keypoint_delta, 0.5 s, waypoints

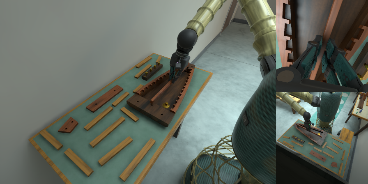R 201 507 683, -10 99 6, -79 -11 60, 12. Base. Camera 587, 0 67 74, 100 0 0

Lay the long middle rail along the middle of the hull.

R501504500490498506509501492 B500500500
